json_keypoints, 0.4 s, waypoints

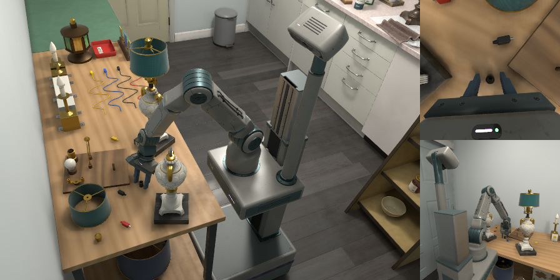R 491 -87 19, 26 16 -95, 52 -86 0, 44. Base. Camera 708 940 1204, -34 -66 -67, -91 41 5
{"arm": {"points": [459.6, -105.6, 133.3, 474.4, -59.1, 19.0, 507.7, -114.3, 19.0]}, "base": [0.0, 0.0, 0.000]}

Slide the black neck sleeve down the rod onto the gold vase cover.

{"arm": {"points": [459.1, -105.7, 132.9, 481.9, -71.6, 18.7, 500.2, -101.9, 18.8]}, "base": [-0.1, 0.0, 0.000]}
